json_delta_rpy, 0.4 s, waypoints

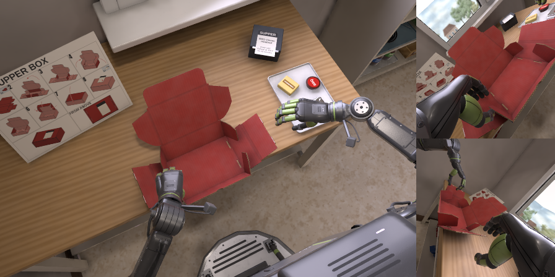R 441 -263 919, 26 43 -87, 45 74 50, 55, tips 15 12 124, 21 82 125, 4 82 125, -12 82 122, -28 84 109. L 402 141 906, 8 -2 -100, -93 35 -9, 35, tips 15 -23 124, 21 -72 125, 4 -74 125, -12 -75 122, -28 -77 109. Base. Camera 148 166 1885, 34 -17 -92, -42 -91 1

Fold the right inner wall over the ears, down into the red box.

{"right": {"position": {"x": -0.2, "y": -0.1, "z": 0.1}, "rotation": {"roll": 0.0, "pitch": -0.4, "yaw": 0.0}, "grip": 0.58, "thumb": {"thumb_x": 0.2, "thumb_y": 0.5, "thumb_z": 0.2}, "index": {"index_x": 0.0, "index_y": -0.7, "index_z": 0.0}, "middle": {"middle_x": 0.0, "middle_y": -0.3, "middle_z": 0.1}, "ring": {"ring_x": -0.1, "ring_y": 0.5, "ring_z": 0.0}}, "left": {"position": {"x": -35.8, "y": -75.6, "z": -30.1}, "rotation": {"roll": -0.8, "pitch": -2.8, "yaw": 12.1}, "grip": 0.42, "thumb": {"thumb_x": 0.1, "thumb_y": 3.3, "thumb_z": 0.7}, "index": {"index_x": 0.0, "index_y": -2.0, "index_z": -0.2}, "middle": {"middle_x": 0.0, "middle_y": -0.8, "middle_z": -0.2}, "ring": {"ring_x": 0.0, "ring_y": -0.6, "ring_z": 0.0}, "little": {"little_x": 0.1, "little_y": 0.2, "little_z": 0.0}}}
